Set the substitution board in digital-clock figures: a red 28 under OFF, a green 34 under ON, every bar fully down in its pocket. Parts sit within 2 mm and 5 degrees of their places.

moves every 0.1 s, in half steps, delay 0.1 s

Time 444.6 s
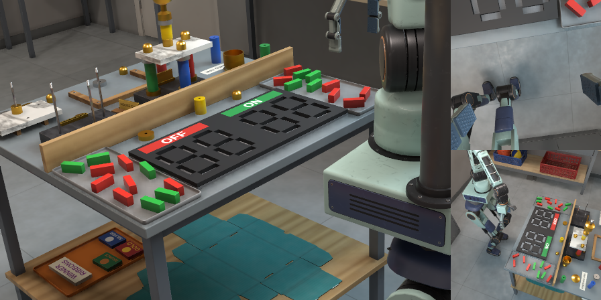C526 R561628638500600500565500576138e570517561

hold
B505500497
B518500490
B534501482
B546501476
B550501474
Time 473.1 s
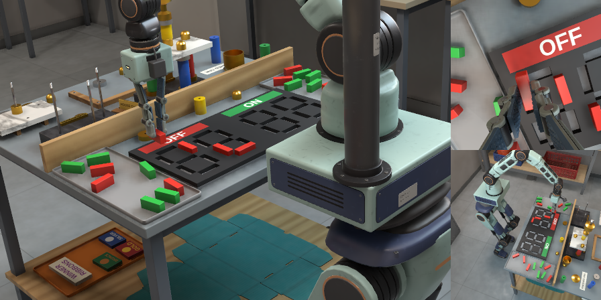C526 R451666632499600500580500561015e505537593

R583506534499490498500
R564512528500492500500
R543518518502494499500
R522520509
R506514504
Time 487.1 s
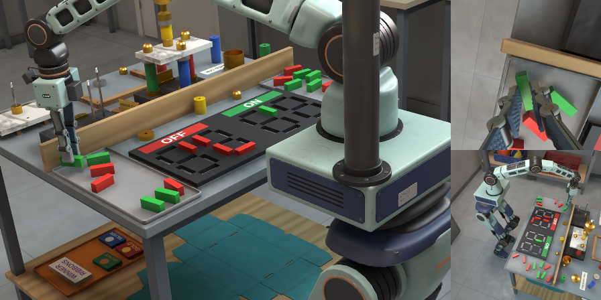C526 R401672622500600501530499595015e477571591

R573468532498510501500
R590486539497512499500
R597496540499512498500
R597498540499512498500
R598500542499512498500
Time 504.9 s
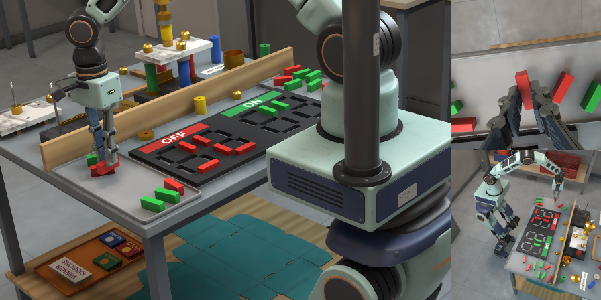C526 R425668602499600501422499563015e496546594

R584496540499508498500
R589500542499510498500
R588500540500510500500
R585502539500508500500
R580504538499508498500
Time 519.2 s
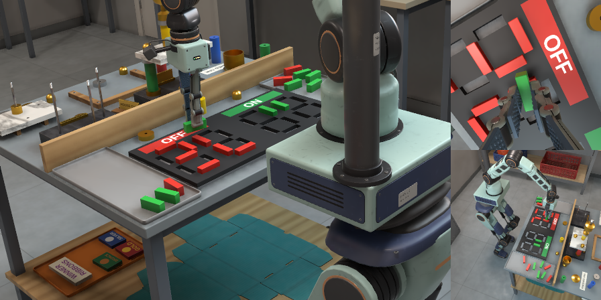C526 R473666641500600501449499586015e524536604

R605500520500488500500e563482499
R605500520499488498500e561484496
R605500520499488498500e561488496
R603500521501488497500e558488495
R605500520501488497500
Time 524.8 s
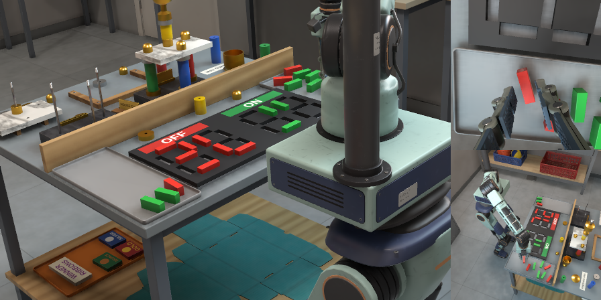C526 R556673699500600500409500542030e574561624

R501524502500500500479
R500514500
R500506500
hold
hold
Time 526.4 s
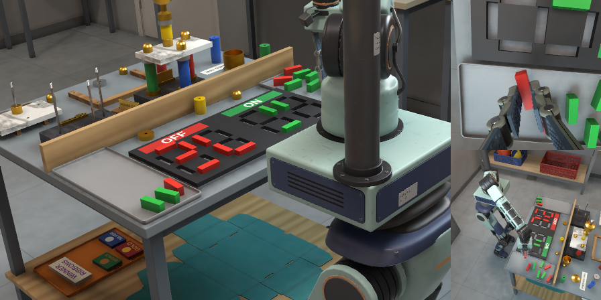C526 R550666694500600501411499546015e573555621

R416498428497514499500
R416500428498514501500e467464479
R416500428499512503500
R419498429498512501500
R416500428498512501500
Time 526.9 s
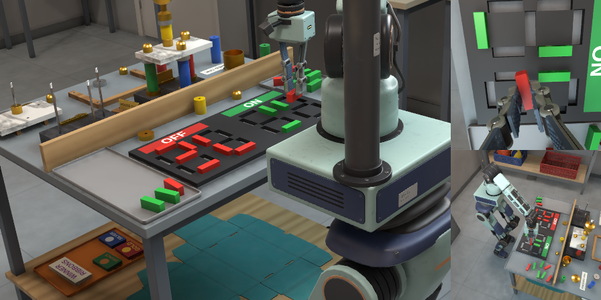C526 R527666675500600501418499557015e562543614

R416500428500512500500
R416500428500512500500
R417500430498512501500
R417500430498514501500
R419500429498514501500
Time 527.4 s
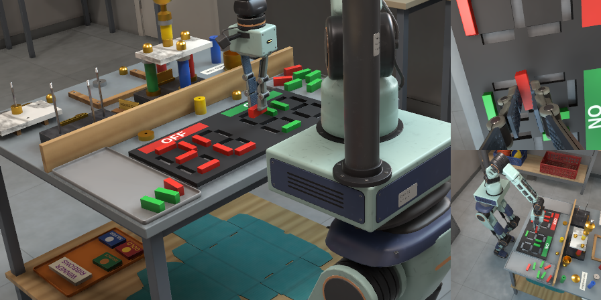C526 R504666656500600501425499566015e548535609

R423502434500512500500
R435506443500510500500
R450514456498506501500
R465520471498504501500
R484518486
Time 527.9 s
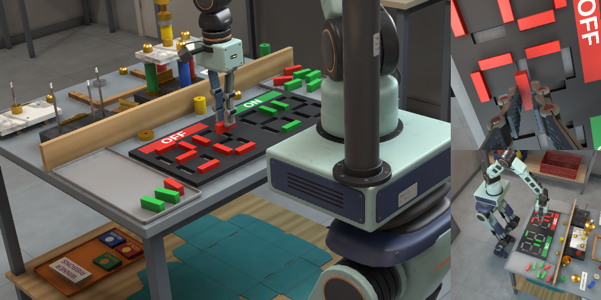C526 R486668640501600501431500573015e535533605

R495514496
hold
hold
hold
R500500500
R498506501
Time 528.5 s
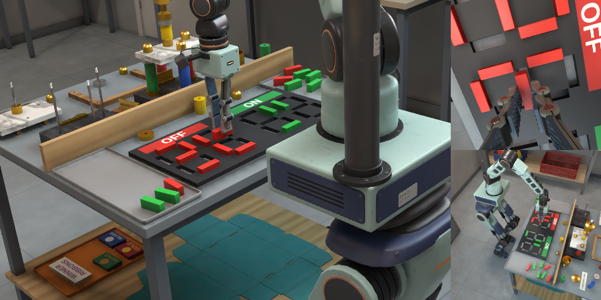C526 R485670639500600501432500573015e533534606

R498510501500502500500
R501510502
R500510500
R500512500
R500512500
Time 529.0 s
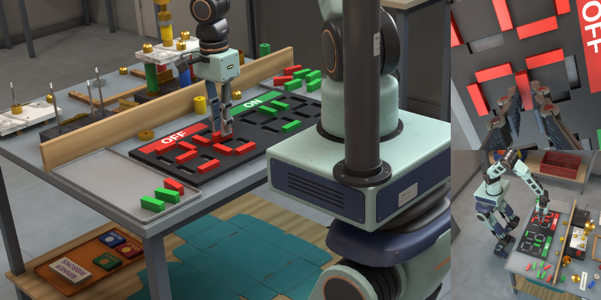C526 R485673639500600500433500574015e532536607

R500510500
R500510500
R500510500
R500514500
R500494500
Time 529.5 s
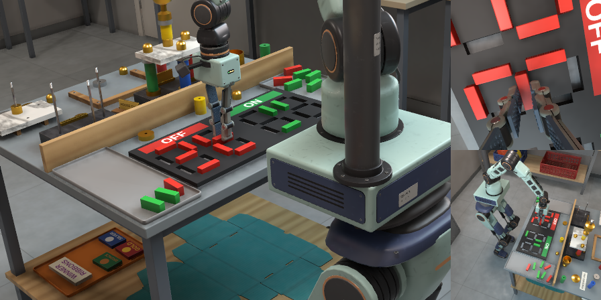C526 R485676639500600500433500574015e531537608

hold
hold
R498502501
hold
hold
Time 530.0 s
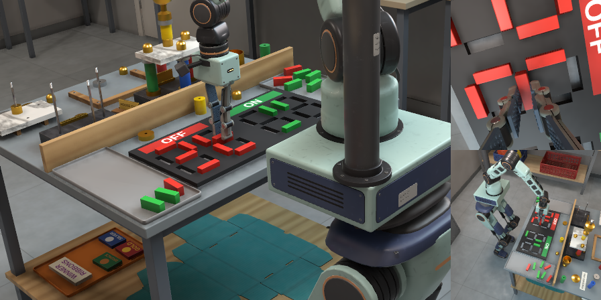C526 R485674639500600500433500574015e531537608

R500498500
R500494500
R500494500
hold
R500502500
R500506500
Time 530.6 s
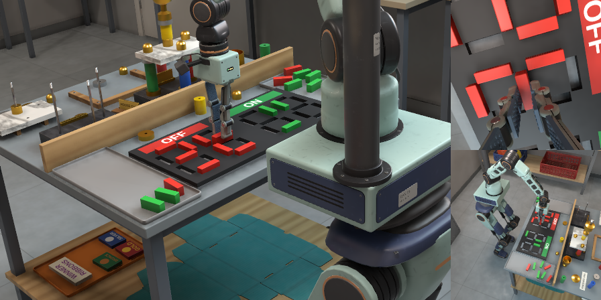C526 R485674639500600501433500574015e531536607

R500508500
R500508500
R500510500
R500512500
R500508500
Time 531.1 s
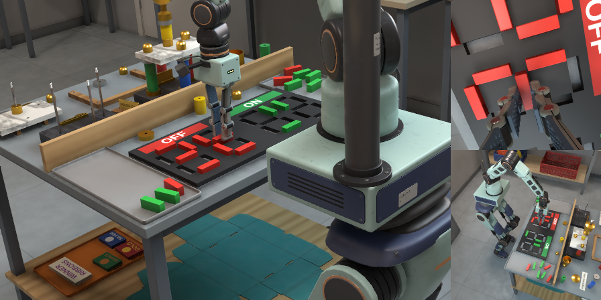C526 R485675639500600501433500574015e531537608

R500506500
R500504500500500500515
hold
hold
hold
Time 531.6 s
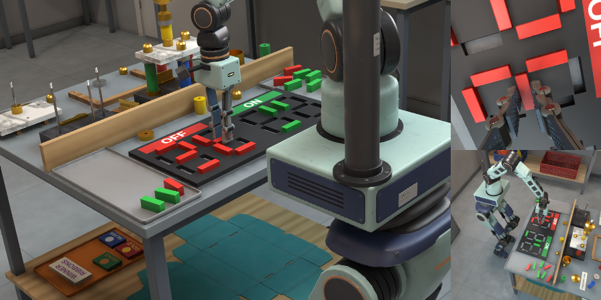C526 R485677639500600500433500574022e530538609

R500500500
hold
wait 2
R500486500
R500470500
R500458500
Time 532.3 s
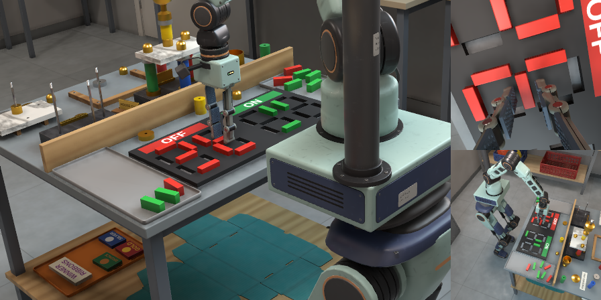C526 R485675639500600501433500574030e530537608

R500456500
R500462500
R500470500
R500480500
R498488501
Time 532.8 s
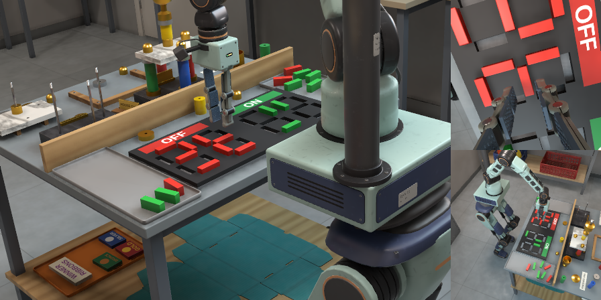C526 R485665639500600501433500574030e534532603

R500496500
hold
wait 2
B500499500
B500497500
B500493500
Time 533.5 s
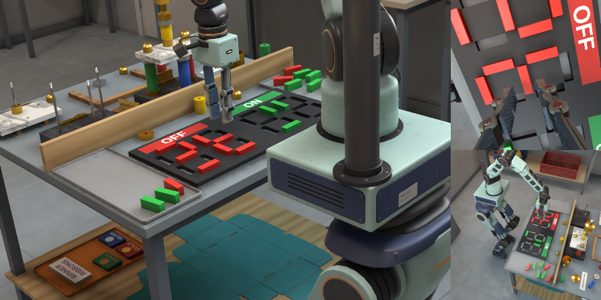C526 R485664639500600501433500574030e535531603

B500489500
B500485500
B500482500
B500479500
B500476500
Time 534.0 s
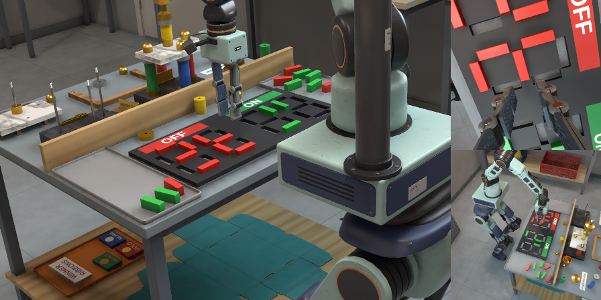C526 R491664645500600501433500574030e539531607

B500473501
B500471501
B500469500
B500467500
B500465500
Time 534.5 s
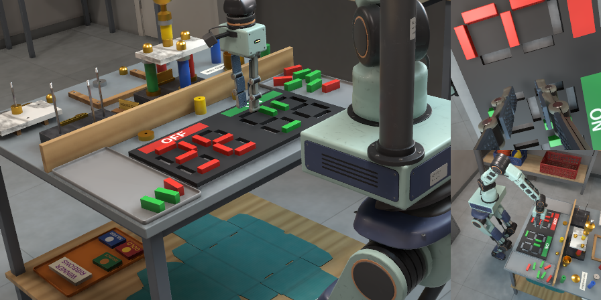C526 R502664655500600501433500574030e550531617

B500463501
B500462501
B500462500
B500461500
B500462500
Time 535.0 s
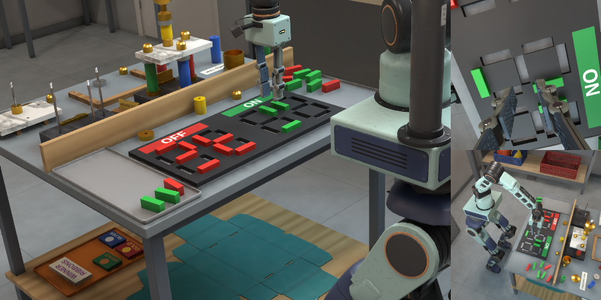C526 R515664668500600501432500574030e565531631

B500462501
B500463501
B500464500
B499465500
B499467500
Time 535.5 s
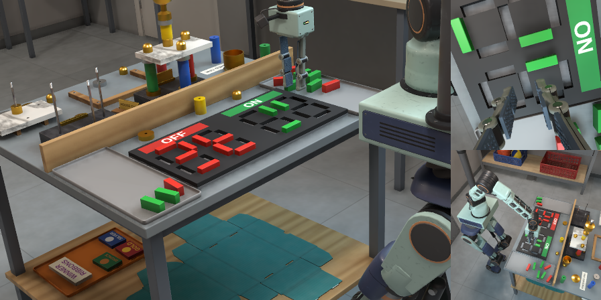C526 R530664682500600500432500574030e580531645

B500469500
B500472500
B500475501
B500477501
B500481500
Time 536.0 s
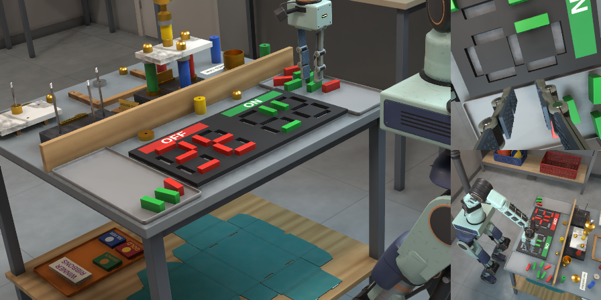C526 R543664694500600500432500573030e591531656

B500484500
B500488500
B500491500
B500495500
hold
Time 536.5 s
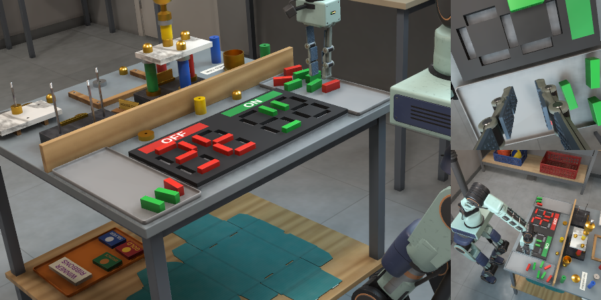C526 R548664699500600500432500574030e597531662

hold
R508506520500502500496
R517514543500506500500
R526522559500510500500
R528522562500510500500
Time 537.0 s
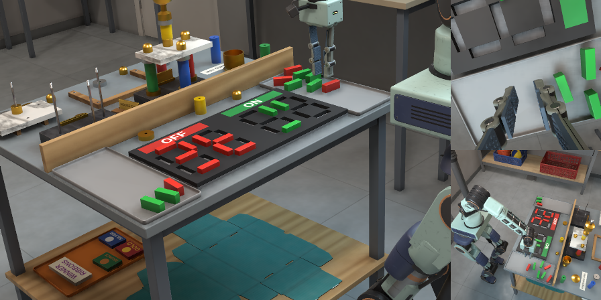C526 R550666705500600500434500575027e598533665

R524518555500508500500
R518514545500506500500
R512510528
R506506517501502502500
hold
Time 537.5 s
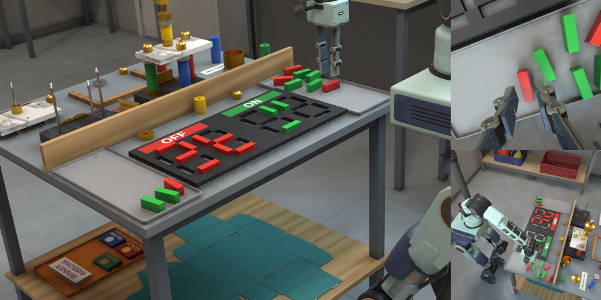C526 R555670716500600500439501579026e601540672

hold
hold
R504514498
R505528497502502499500
R504534498
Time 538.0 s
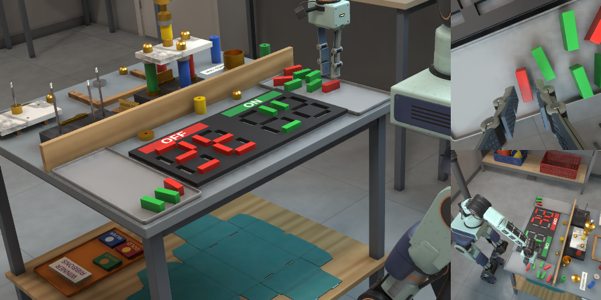C526 R556672717500600500439500580026e601540673

R499530498500500500483
R500520500
hold
R500502500
hold
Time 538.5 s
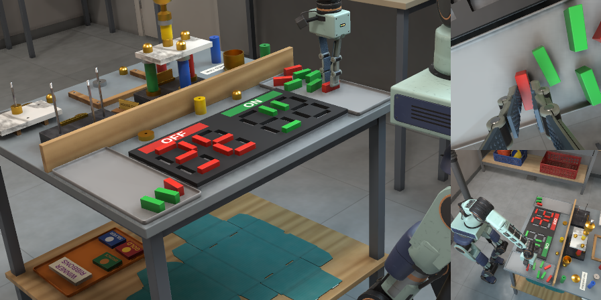C526 R556677717500600500440500580016e599543675

R500502500500500500493
hold
R500498500
R500478500
R498456496
R479446481
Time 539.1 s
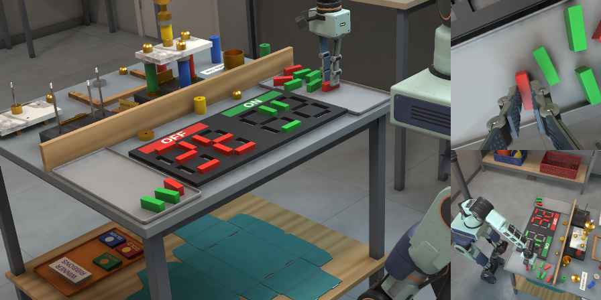C526 R556676717500600500440500580015e600542674

R455450465499498498500
R431470450
R422490439500496500500
R414500434
R411500431500498500500
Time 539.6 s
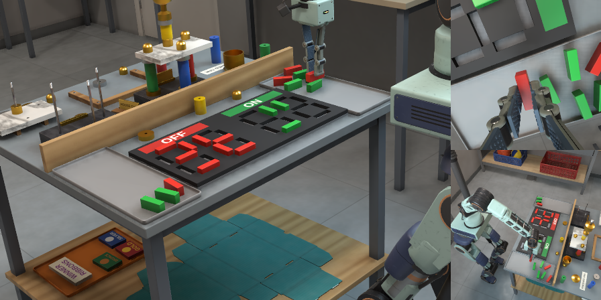C526 R545666708501600500439500579015e594536667

R411500431500496500500
R416500433
R416500433498498501500
R413502432498498501500
R413502432500496500500
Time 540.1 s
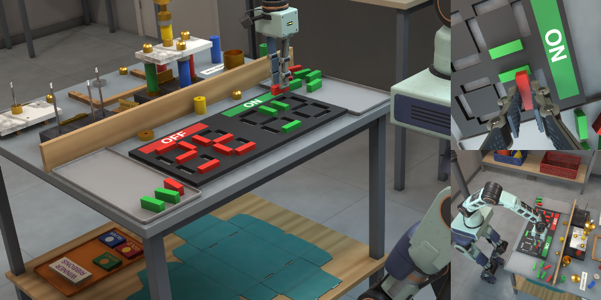C526 R519666688501600500436500577015e579538661

R414500434501496502500
R413500432
R414500434501498502500
R413502432500496500500
R415502436
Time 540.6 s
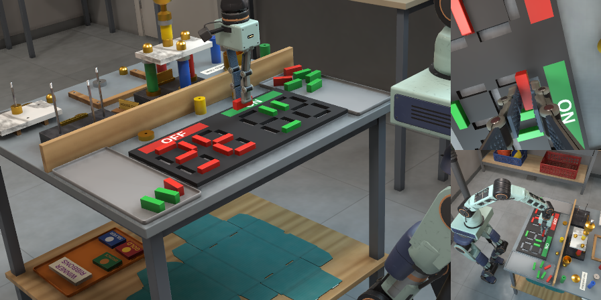C526 R495666669501600501434500576015e563543654

R422504439501498502500
R430506446501498502500
R448512459
R464518474499498503500
R482518487
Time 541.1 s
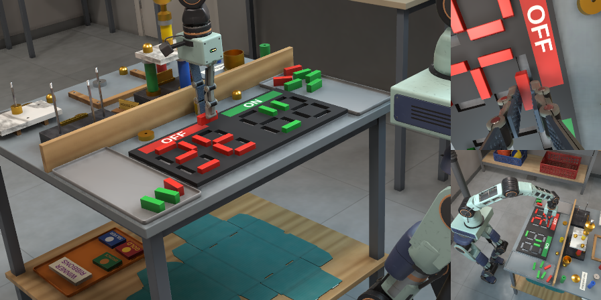C526 R476667655501600501433500574015e549551647

R494514496e494512505
R500508500500500500500e499508507
hold
hold
hold
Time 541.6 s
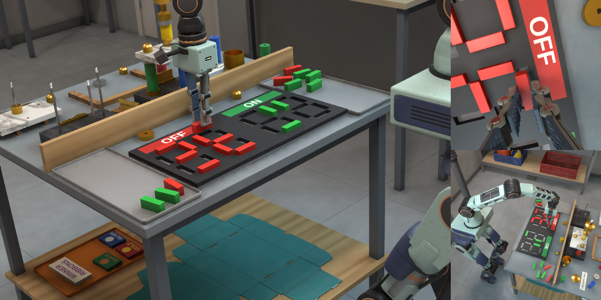C526 R473671652500600501432499574015e547554648

R500502500
R497506499
R496510500
R498510501
R500510500
R500508500
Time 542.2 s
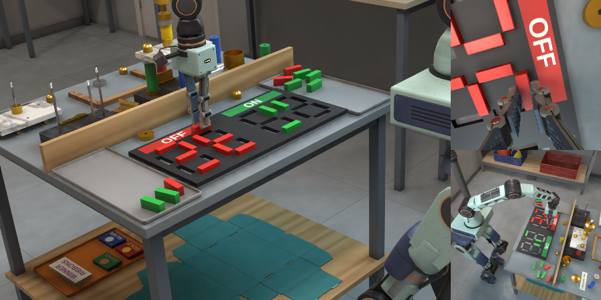C526 R472672652500600501432499574015e546556648

R500508500
R501510502
R501510502
R500510500
R500508500
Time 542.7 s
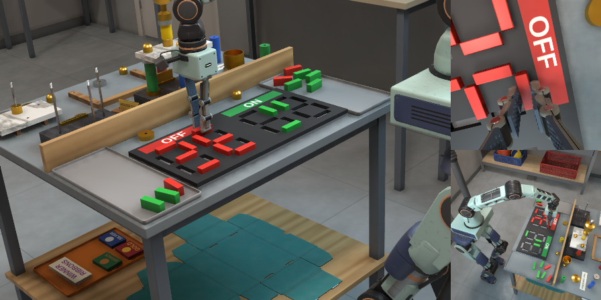C526 R472675652500600501432499574015e546557648

R500506500
R500504500500500500515
hold
R500502500
hold
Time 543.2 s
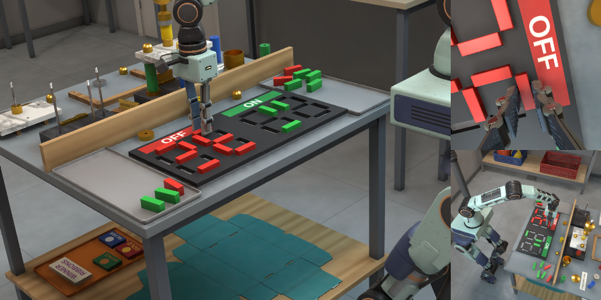C526 R472676652500600501432499574025e545558648

hold
hold
R501480502
R505460506
R523458527
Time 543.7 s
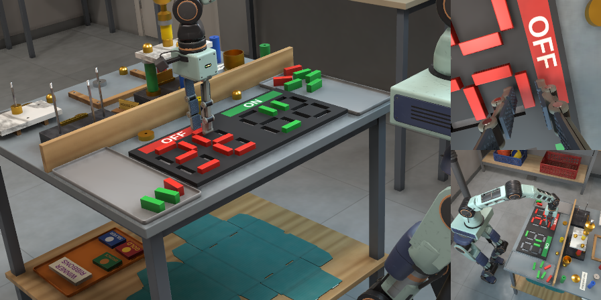C526 R472674653500600501432499574030e546557648

R542468551500502500500
R555482568500504500500
R562492576499504498500
R563500578499504498500
R563500580
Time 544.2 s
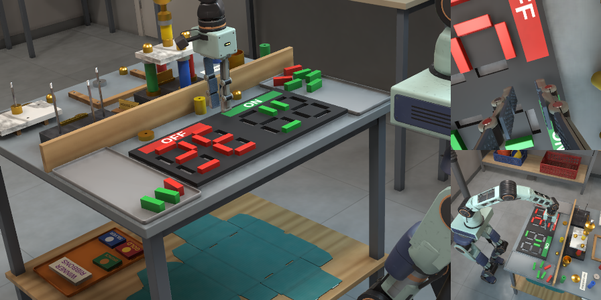C526 R486668669500600501434499575030e556549654

R564500577500502500500
R565500579500504500500
R563500578500504500500
R563500580500504500500
R565500579
